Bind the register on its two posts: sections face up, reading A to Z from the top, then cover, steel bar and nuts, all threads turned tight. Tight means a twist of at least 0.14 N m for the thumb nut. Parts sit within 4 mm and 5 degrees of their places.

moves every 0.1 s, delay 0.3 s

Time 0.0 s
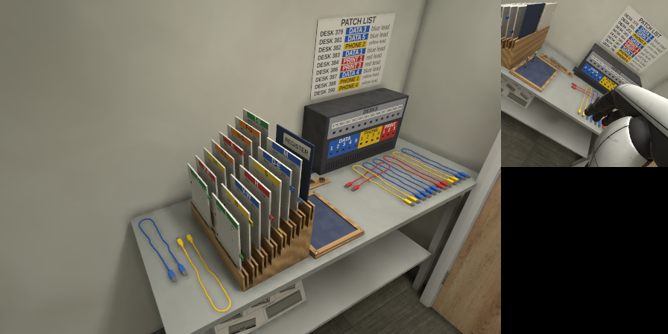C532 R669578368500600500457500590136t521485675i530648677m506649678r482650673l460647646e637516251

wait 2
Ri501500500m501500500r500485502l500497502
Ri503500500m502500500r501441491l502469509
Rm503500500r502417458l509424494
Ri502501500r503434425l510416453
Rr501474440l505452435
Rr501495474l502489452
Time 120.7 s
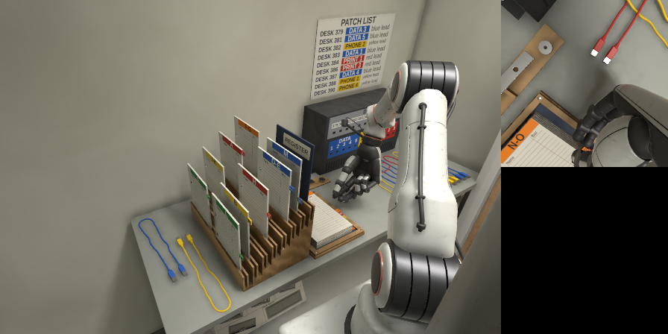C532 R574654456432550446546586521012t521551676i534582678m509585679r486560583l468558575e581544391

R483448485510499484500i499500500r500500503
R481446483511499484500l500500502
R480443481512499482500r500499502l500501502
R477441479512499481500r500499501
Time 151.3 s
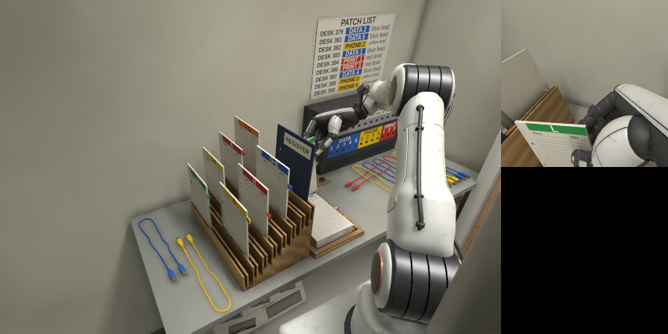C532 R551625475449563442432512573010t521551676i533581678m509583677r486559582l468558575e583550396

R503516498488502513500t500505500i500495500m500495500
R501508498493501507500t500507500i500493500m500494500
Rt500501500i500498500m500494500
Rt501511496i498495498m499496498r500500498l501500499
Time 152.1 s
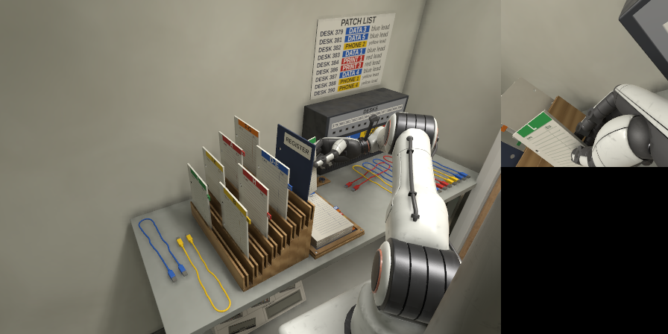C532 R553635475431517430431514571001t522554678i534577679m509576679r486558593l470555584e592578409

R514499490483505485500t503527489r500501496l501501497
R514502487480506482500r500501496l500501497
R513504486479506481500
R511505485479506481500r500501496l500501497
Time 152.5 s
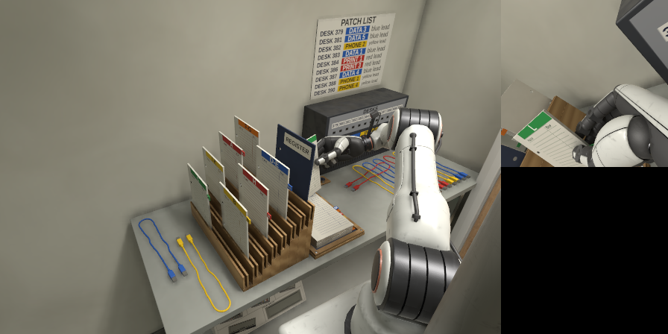C532 R556633474430516431435526572000t522557676i534577678m510577677r486558588l470557579e592573407

R510507485479506481500
R509508484479505481500r500501497l500501497
R508508483479505481500r499502498l500501498
R507508483479505481500
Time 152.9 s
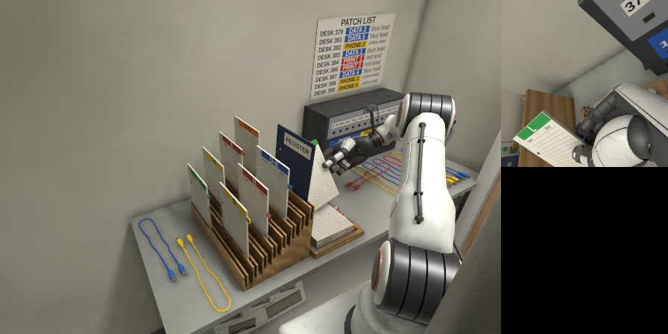C532 R562635469427515433455563563000t521557676i534576678m510577677r486559583l469558575e593563402

R507509483479505481500
R507509484479505481500
R507509484479505482500
R506507486483504485500
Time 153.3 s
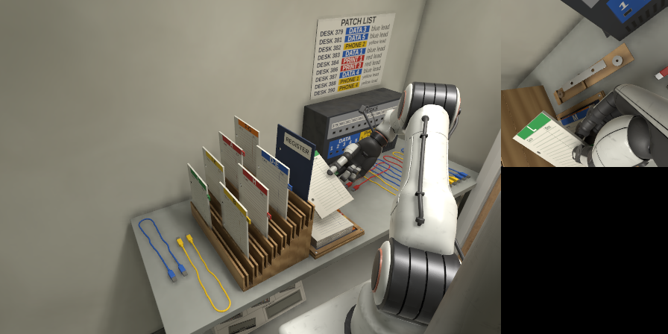C532 R566639462425515436483589541000t521557676i534576678m510577677r486560580l469559572e591557399

R504505490488502489500
R501502495493500494500
R499500498
hold
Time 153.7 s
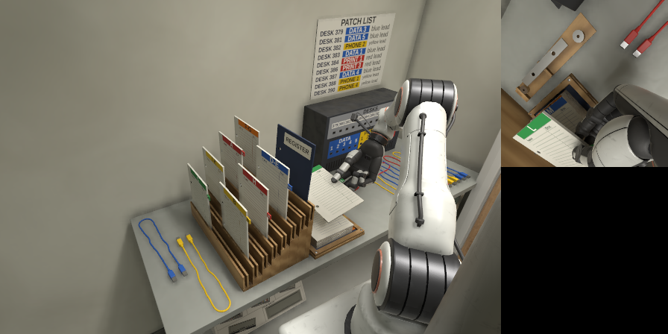C532 R569644456423517439511598514000t521557676i534576678m510577678r485561580l469559572e588555399

hold
hold
hold
R498498497
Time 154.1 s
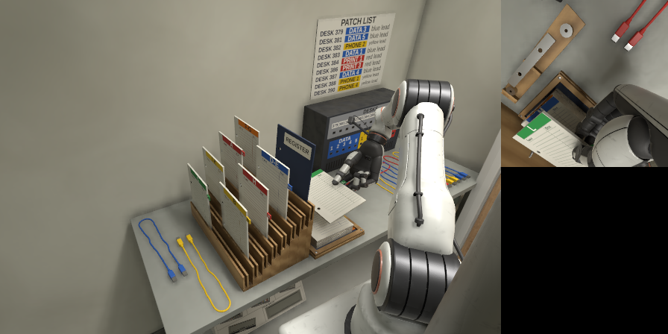C532 R570645455424518438517598508000t522557676i534576678m510577678r485561580l469559572e588556399

hold
hold
hold
R497493496499501501500
R492489494497502502500
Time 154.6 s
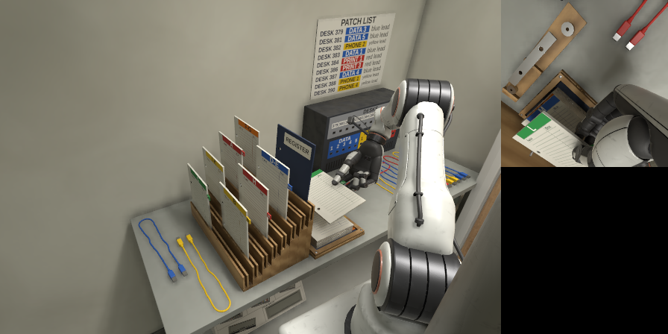C532 R569645455424518438517598508000t522557676i534576678m510577678r485561580l469559572e587556399

R487495491496502505500
R483506490495501507500
R487512492496500506500
R493512495
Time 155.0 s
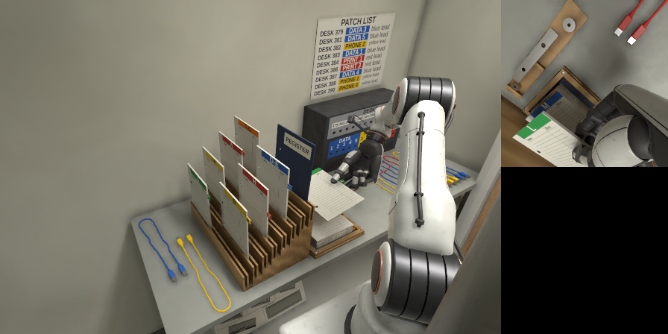C532 R567642453422515439515599505000t521556676i534576678m510577678r485561580l469559572e587554398

R497510497500500501500
R498509498
R499508498
R500506499
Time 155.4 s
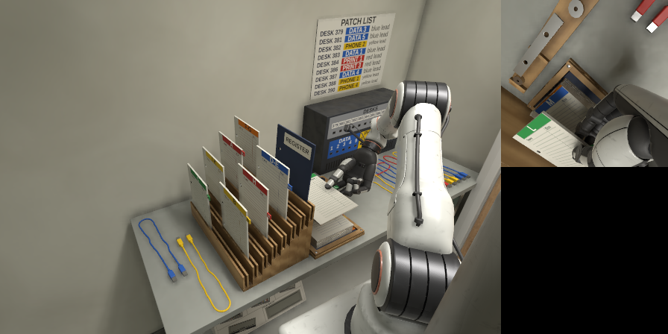C532 R563647450421506438508600500000t521556676i534576678m510577678r485561580l469559572e587557400

R501505499
R501505499
R500503499
R500500499
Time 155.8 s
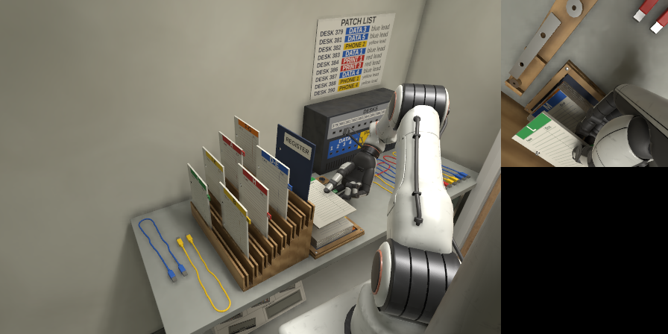C532 R562650450421507438508600500000t521556676i534576678m510577678r485561580l469559572e587559401

hold
hold
R498502498502500496500
R497504497505500492500
R497503497506500489500
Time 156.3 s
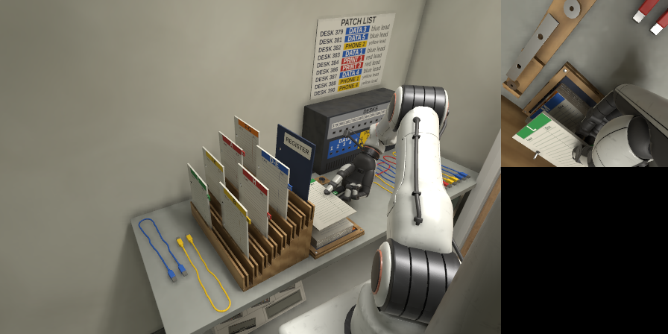C532 R563652450421507439508600500000t521556676i534576678m510577678r485561580l469559572e587560402

R497501497506500489500t503521492i497489495m498490495r500501499
R496500497504500492500t501507498i499496499m499496499r500500499
R497499497t500499500i500501500m501500500r500499500
Rt500498500i500501500m501501500r500500501
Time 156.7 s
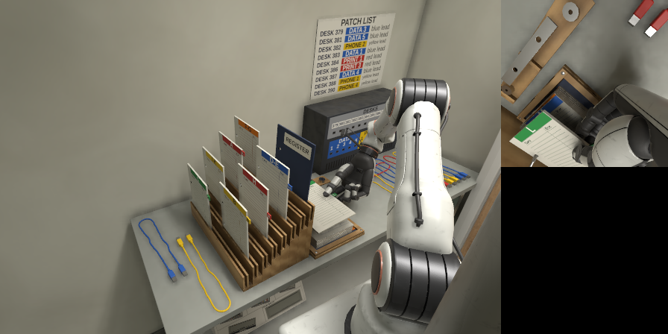C532 R562654450422518439518598506000t521557676i534576678m510577678r485561580l469559572e585554399

Rt500498500i500502500m500502499
Rt500499500i500502500m500503500
Rt500496500i500506500m500506500r500499502l500499502
Ri500505500m500507501
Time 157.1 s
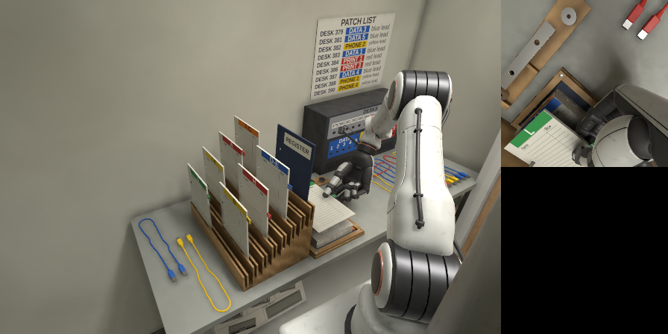C532 R562654450424525440524596510003t521554677i534578679m510578678r486560580l469559572e583551397

Ri500503500m499508501r500497509l501497507
Rm499508502r500498508l501499504
Rm500509503l502497505
Rm500509503r500500503l501498504
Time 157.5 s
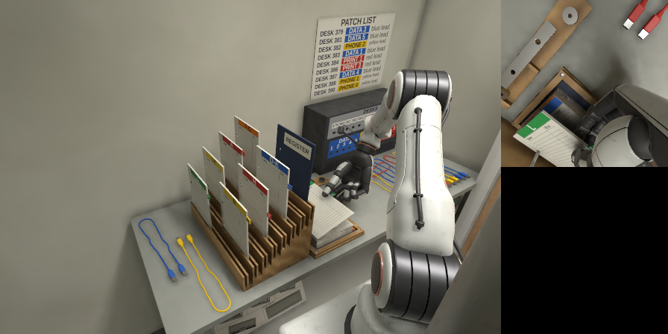C532 R562654450424526440525596510009t521550677i534583679m509579676r486560582l468558574e583550396

Rm500510504r500500503
Rm500511504r500500503l500500502
Rl500500502
R501502497500500500500m501511504l500501502
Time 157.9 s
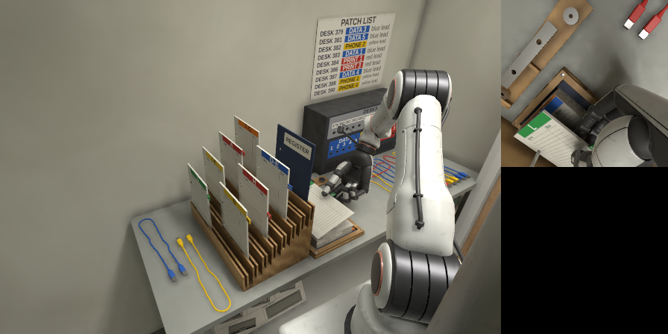C532 R562654450424526440525596510011t521550677i534584679m509580676r486557591l470555581e583550396

R505503499502500495500m501512504
R509503502505500490500
R513504506506500489500m501512504
R518503507506500488500m500506502
R521499509505500490500i499499499m500502501
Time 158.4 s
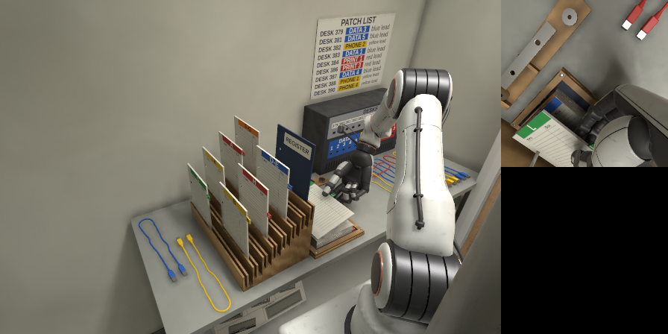C532 R563654450425529441528595511012t521550677i534584679m509582677r486557594l469555584e582549396

R521492509504500493500m499500500
R513478506503500495500m499496499
R502462501503500495500m500492498
R492446498505499493500m500493498
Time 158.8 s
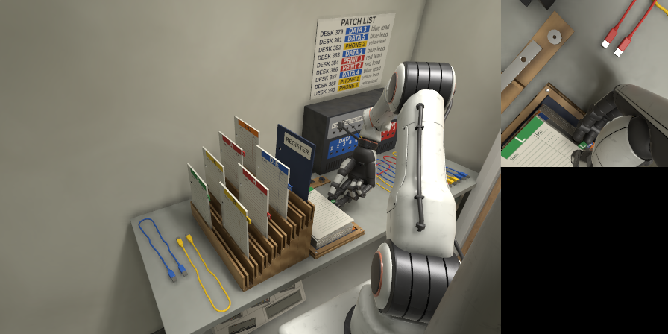C532 R570656455431545444542588519017t521550677i534583678m510593681r486557594l469555584e581546393

R487436496506499491500m500495498
R484430496507499490500
R484431495507499490500
R481431494507499490500
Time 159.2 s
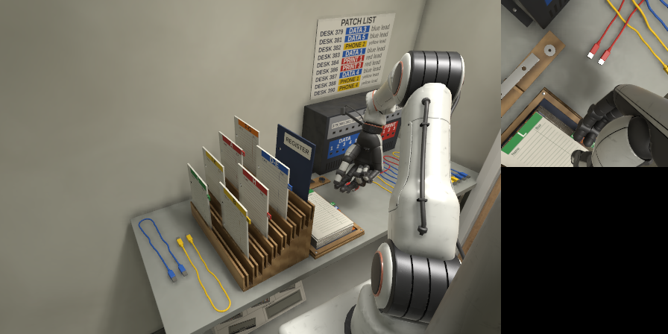C532 R572642456435554447550583524014t521550677i533583678m509585679r486557594l469555584e578538386

R475431493507499489500
R467435492508499487500
R459441490510499486500
R450449487510499485500
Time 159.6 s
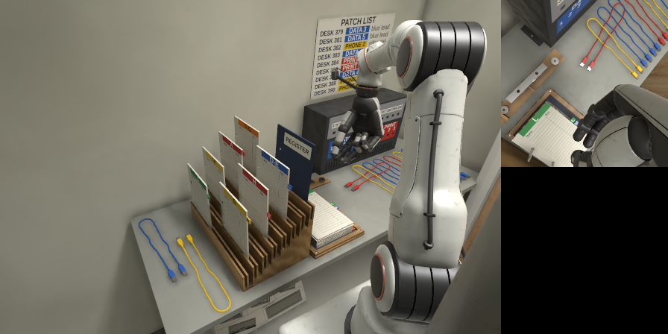C532 R566613455445570455562571534013t521549677i533583678m509583678r486557594l469555584e570525368

R443455485511499484500
R438465484511499484500
R437474483511499485500
R436480484511499485500
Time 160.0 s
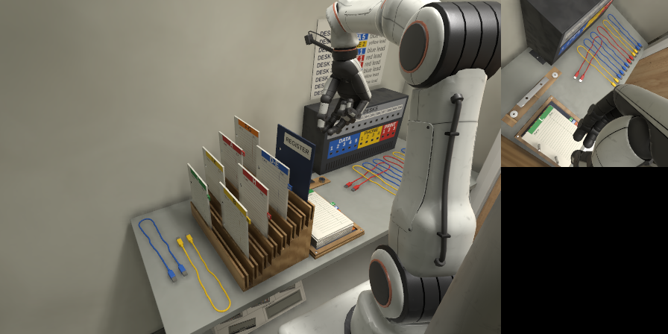C532 R550588451461586467575550543013t521549677i533583678m509583678r486557594l469555584e563518351

R436484484510500485500
R435487484510500485500
R433489483510499485500
R433496483510499485500
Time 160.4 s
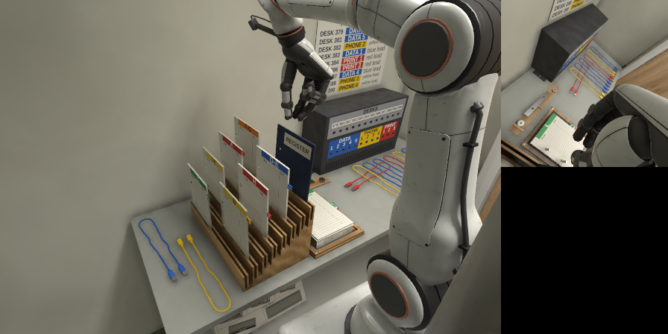C532 R525576444485598485584521551013t521549677i533583678m509583678r486557594l469555584e557517342

R435507485510499486500
R442521489509500487500
R453534493507500490500
R467544497505499493500
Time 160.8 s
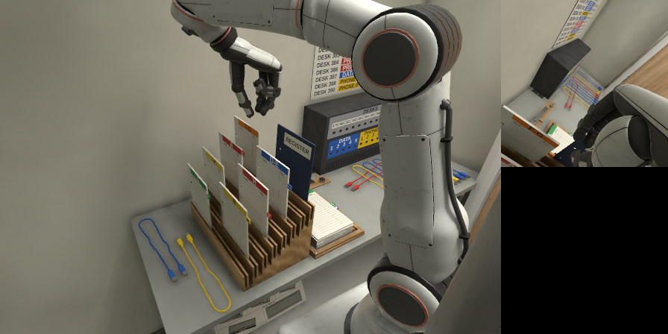C532 R498571438509600502585491552013t521549677i533583678m509583678r486557594l469555584e544520346

R478549499503499496500
R490542501501500499500
R497532502500500500500
R499519501
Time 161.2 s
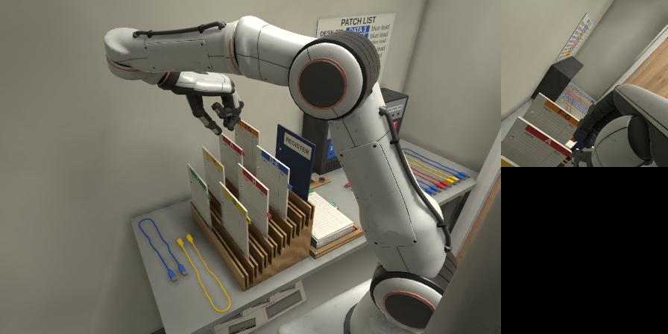C532 R478584435525596515582471549013t521549677i533583678m509583678r486557594l469555584e526528351

R500507500
R501500499
hold
hold
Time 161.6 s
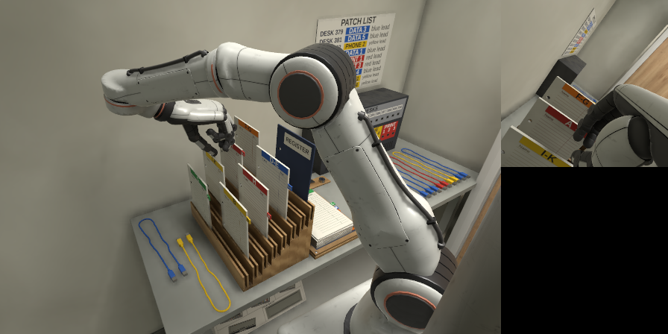C532 R474599435527595516581468549013t521549677i533583678m509583678r486557594l469555584e521531353

hold
R502499500
R503499501
hold
R503499500
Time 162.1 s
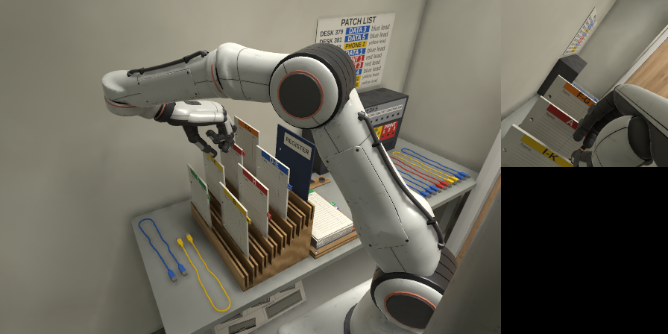C532 R474599435527595516581469549013t521549677i533583678m509583678r486557594l469555584e521531353

hold
hold
R501510499
R500521498
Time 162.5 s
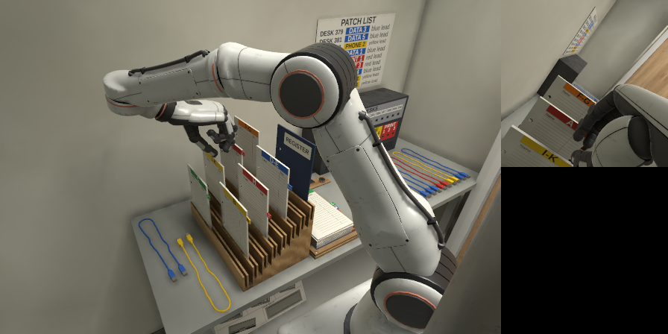C532 R475599436527595516581469549013t521549677i533583678m509583678r486557594l469555584e521531353

R499524498
R499521498
R500516498
R500513498t500502500i500498500m500498500
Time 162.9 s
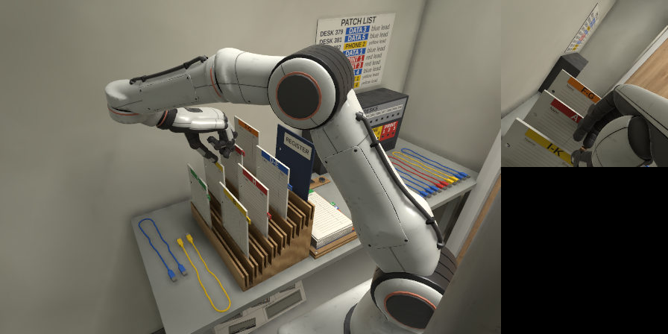C532 R474605435527595516581469549013t521549677i533583678m509583678r486557594l469555584e520532354

R500506499t500505500i500496500m500495500
hold
Rt500505500i500496500m500495500
Rt500505500i500496500m500495500
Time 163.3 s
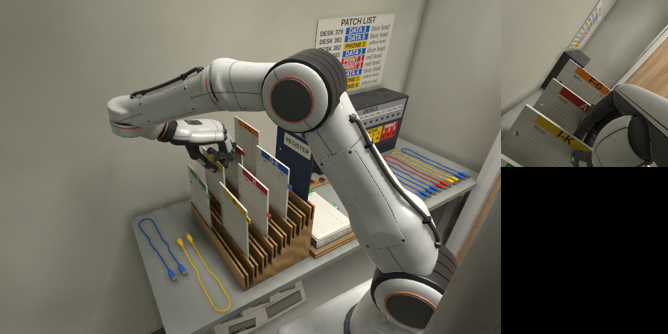C532 R473612435527595516581468549010t521551677i533582678m509582678r486557594l469555584e518533354

R502499499t500500499i500495500m500500499
Rt501510496i499496498m500496497r500500499l501500499
Rt502521492i498492496m499491495r500500496l501501496
Rt503530489i497489495m499487494
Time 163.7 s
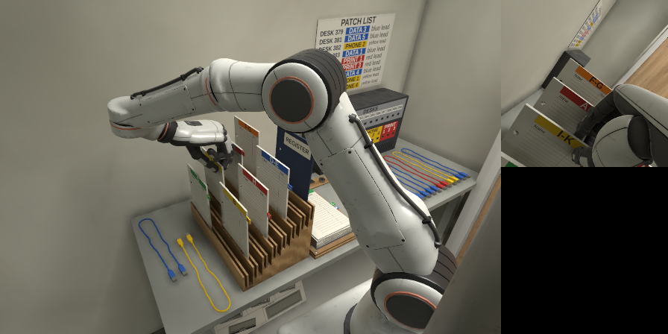C532 R473612435527595516581469549003t521554677i534578678m509578679r486557594l469555584e518533354

Rt503528489r500500496l501501496
Ri498488495r500500496l501501497
Rt503526490r500500496l501501497
Rr500501496l500501497
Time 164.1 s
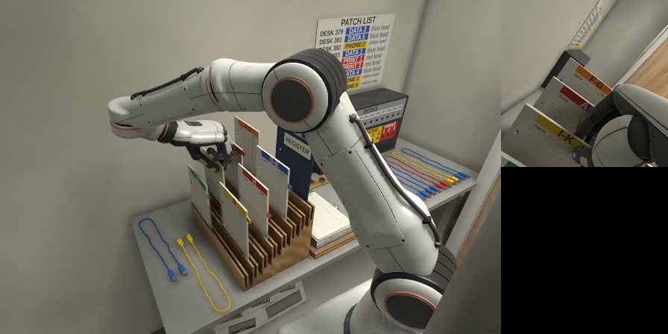C532 R474612435527595516581469549000t521557676i533578678m509578677r486557590l470556580e518533354

R501498500500501501500
R503494501497500506500r500501496l500501497
R506488502494500511500
R508479503492500515500i497488495r499501497l500501497
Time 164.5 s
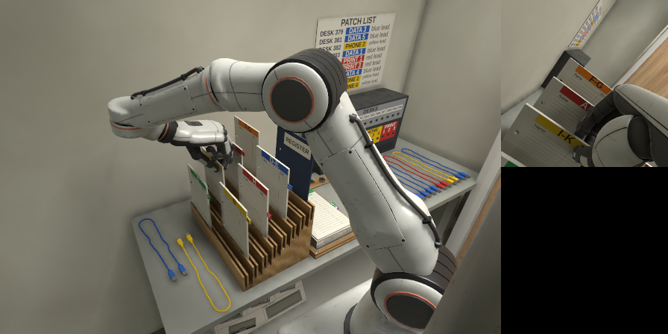C532 R474612435527595516581469549000t521557676i534577678m509578677r486558585l470558576e518533354

R508472503492500515500
R509459504494500512500r499502498
R511449504496500508500
R514440506496500507500
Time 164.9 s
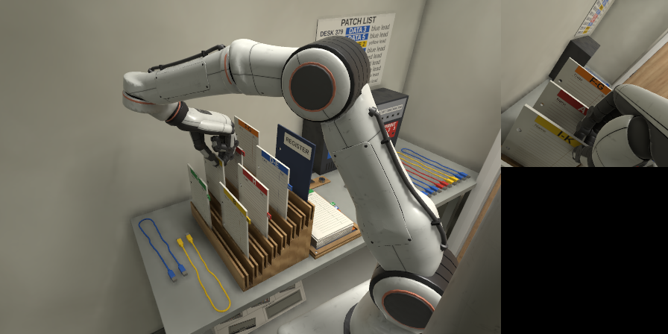C532 R475605436508600504585491551000t521556676i533577677m509577677r486559581l469559573e528527353

R517434508496500508500
R518433509495500508500
R519434510496499508500
R524437515497495506500
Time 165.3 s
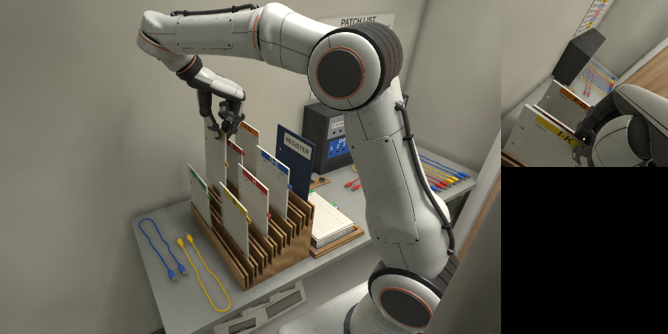C532 R478584438497600498586503552000t521556676i533577677m509576677r485560580l469559572e534524352

R531443518499489502500
R536449522501484499500
R541450526502480498500
R545456528502478498500
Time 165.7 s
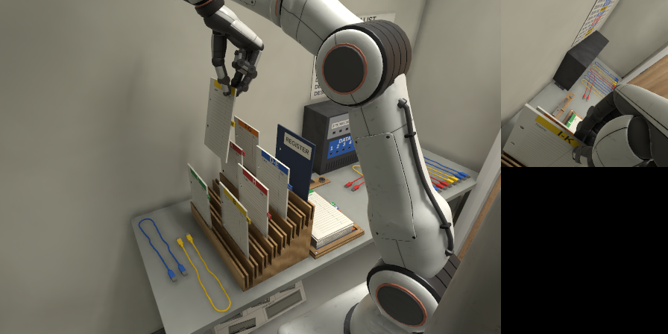C532 R487556443487599492582515556000t521556676i533577677m509576677r485560580l469559572e537524355

R549463529502476499500
R554478531499474500500
R556494532497473502500
R553515531496473503500
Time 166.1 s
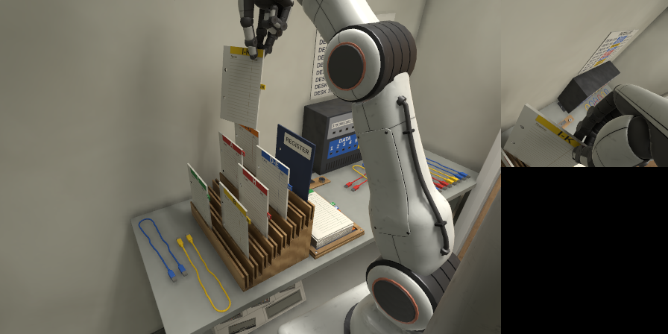C532 R505535455493599490561512579000t521556676i533577677m509576677r485560580l469559572e541525361

R547530525496475504500
R536540518498477503500
R526544511501478503500
R520548506503478503500t503527489m499490496r500501499
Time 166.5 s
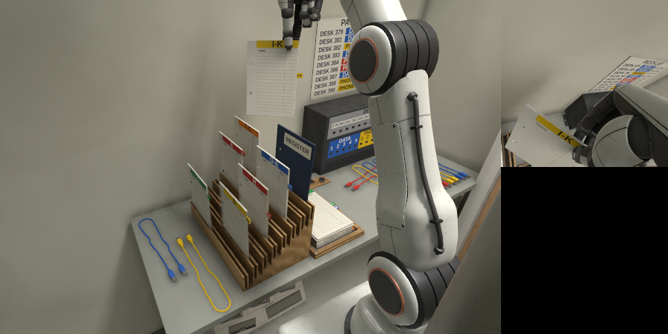C532 R528536468497598481524519595000t521556676i533577677m509576677r485560580l469559572e551525366

R517553503504477502500
R514560501506475502500
R512564499507475503500
R511568497507474504500
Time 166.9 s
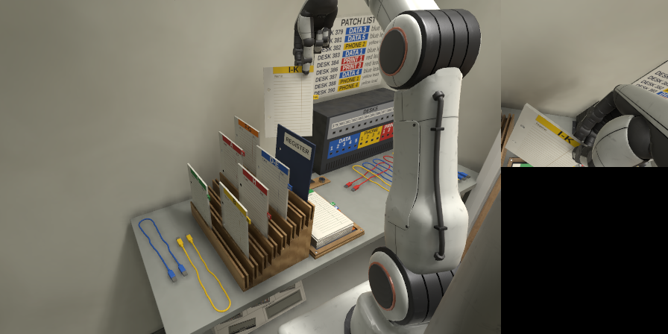C532 R539556474501598480489520597000t522556676i533577677m509576677r486561580l469559572e560521360

R510566497507475504500
R510566497507477503500
R508558497506482503500
R505549497504487502500
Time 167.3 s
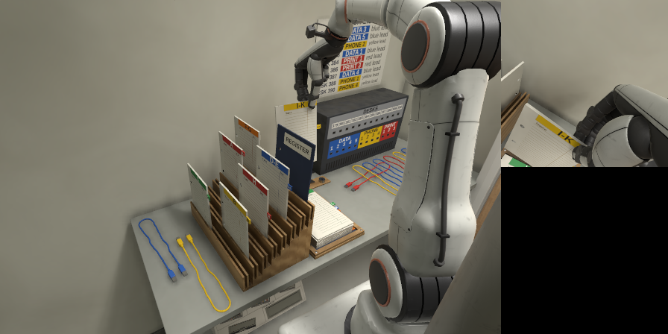C532 R545583475504599489452512587000t522556676i533577677m509576677r486561579l469559572e564519352

R502538497502493501500
R500527498500497501500
R500514498500499501500
hold
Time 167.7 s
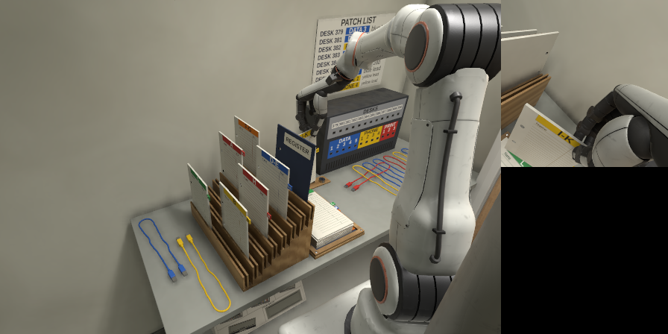C532 R548607475503600498431504572000t522556676i533577677m509576677r486561579l469559572e566519355

hold
hold
Rt502522491i498491496m499492496
R500503499499500501500t501509498i499496499m500497499
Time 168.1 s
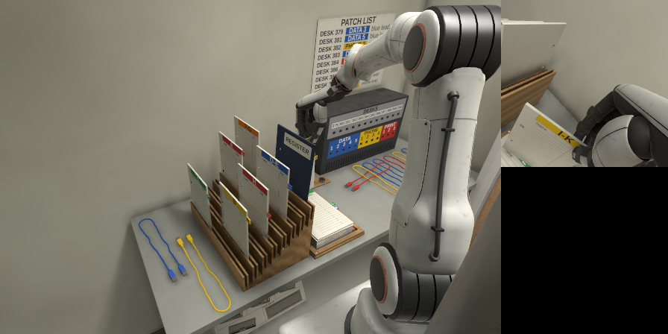C532 R548612475502600498430503571000t521556676i533577677m509576677r486561579l469559572e567520357

R502504500495501505500t500499500i500501500m500501500
R503507501490502510500t500499500i500501500m500501500
R505512502484503516500t500499500i500502500m500502500
R507513503480504521500t500498500i500502500m500502500
R508514504478504523500t500497500i500504500m500503500
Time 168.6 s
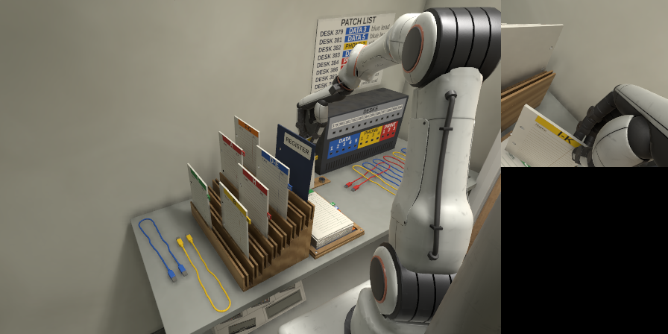C532 R548612475498600493431503572002t521554677i533578677m509578677r486561579l469559572e567521359

R507516503478503523500i500502500
R506518503478503523500t500498500m500502500r500499502l500499502
R505519502479503522500m500502500
R505522501479502523500r501498508l500497507
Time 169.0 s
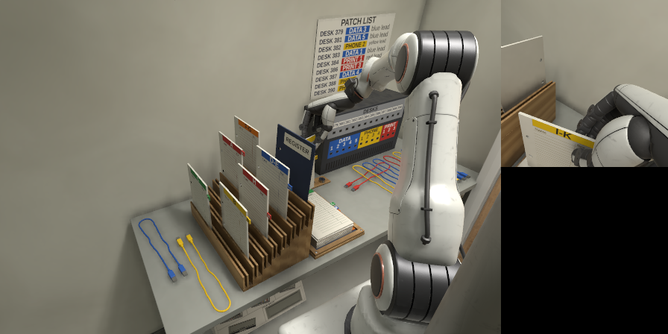C532 R549617475469589466433505574008t521551677i533581677m509581677r486561579l469559572e574530376

R505524500479502523500i500501501
R505526500478502523500r500499506l501500504
R504525500479502522500t500503500i500498500m500498500r499499507l501499506
R502522499483502519500t500505500i500494500m500496501
